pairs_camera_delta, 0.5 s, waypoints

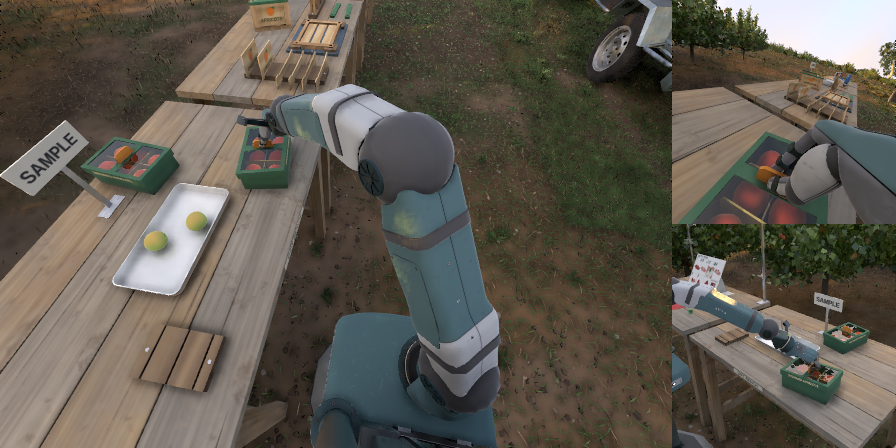R -217 -246 740, -45 44 77, -6 -88 47, 0, tips 16 37 124, 21 52 126, 5 52 124. Base. Camera 594, 0 -54 -84

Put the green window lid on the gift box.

position x=+1 y=+6 z=+10 rotation rx=-1.0 ry=+0.4 rz=-0.3 thumb thumb_x=+1 thumb_y=+11 thumb_z=-4 index index_x=-1 index_y=-9 index_z=-3 middle middle_x=+0 middle_y=-4 middle_z=-2 | base forward=+0 left=+0 turn_left=+0.0
